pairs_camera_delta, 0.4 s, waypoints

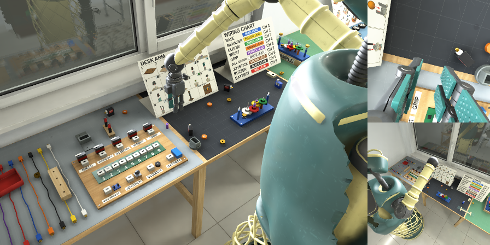R -37 -79 1416, 1 75 66, 56 55 -62, 29. Base. Camera 1017, 0 -75 -66

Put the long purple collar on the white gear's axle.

position x=-58 y=+43 z=+24 rotation rx=+0.0 ry=+5.6 rz=+5.8 | base forward=+0 left=+0 turn_left=+0.0
